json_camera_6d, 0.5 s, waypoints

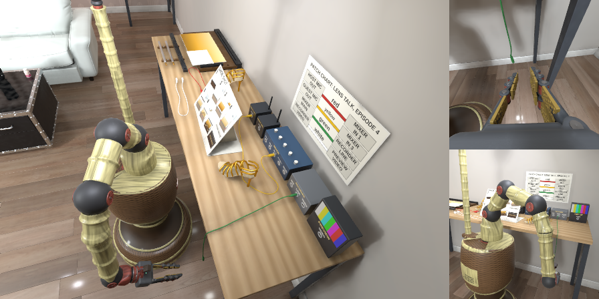R -224 560 1146, 80 21 56, 23 76 -61, 29. Base. Camera 1854, 8 -65 -75
{"arm": {"position": [-0.224, 0.560, 1.146], "rotation": [0.550, -0.617, -0.563, 0.226, 0.759, -0.610], "gripper": 0.029}, "base": [0.000, 0.000, 0.000]}

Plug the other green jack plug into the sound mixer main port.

{"arm": {"position": [-0.151, 0.541, 1.226], "rotation": [0.105, -0.694, -0.713, 0.265, 0.710, -0.652], "gripper": 0.026}, "base": [0.000, 0.000, 0.000]}
